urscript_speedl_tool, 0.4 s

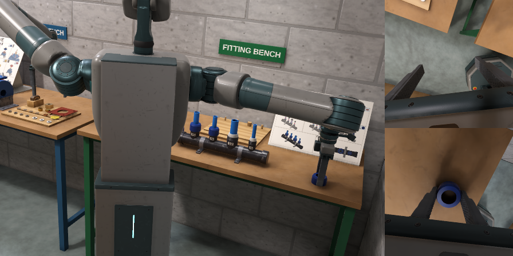R 566 700 1388, 0 100 1, -24 1 -97, 57. L -620 538 1746, 0 100 0, 100 0 6, 128. Base. Camera 717, 3 35 94, 100 -8 0

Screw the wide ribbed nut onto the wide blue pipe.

speedl(in_tool([-0.002, 0.001, -0.035, -0.01, 0.00, -0.02]), a=5) # right
rq_move(162) # right
speedl(in_tool([0.000, 0.000, 0.000, 0.00, 0.00, 0.00]), a=5) # left
rq_move(0) # left
set_base([0.000, 0.000, 0.000])
